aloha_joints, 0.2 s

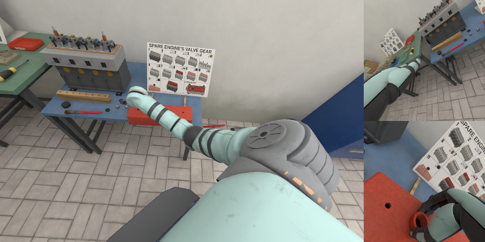R joints 39 13 -10 73 18 -106 101, 591 -271 785, 0 0 -100, 59 -80 0, 25, tips 13 20 104, 20 56 105, 6 58 105. L joints 45 102 -26 123 107 -70 52, 448 332 1083, 0 0 -100, -98 22 0, 25, tips 46 -87 63, 22 -120 82, 4 -129 85. Torso joints 252. Base. Head -40 48. Camera 113 -50 1369, 41 -43 -80, -64 -76 8
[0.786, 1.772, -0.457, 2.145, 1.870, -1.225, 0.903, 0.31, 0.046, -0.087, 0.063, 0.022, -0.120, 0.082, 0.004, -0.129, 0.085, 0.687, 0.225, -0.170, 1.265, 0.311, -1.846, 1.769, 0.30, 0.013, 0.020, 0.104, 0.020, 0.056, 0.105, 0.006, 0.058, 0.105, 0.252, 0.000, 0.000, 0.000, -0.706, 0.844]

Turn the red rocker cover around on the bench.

[0.786, 1.771, -0.457, 2.143, 1.870, -1.225, 0.903, 0.31, 0.047, -0.087, 0.063, 0.023, -0.121, 0.081, 0.004, -0.129, 0.085, 0.687, 0.224, -0.169, 1.261, 0.310, -1.845, 1.770, 0.28, 0.012, 0.019, 0.104, 0.020, 0.057, 0.106, 0.006, 0.058, 0.105, 0.252, 0.000, 0.000, 0.000, -0.704, 0.844]
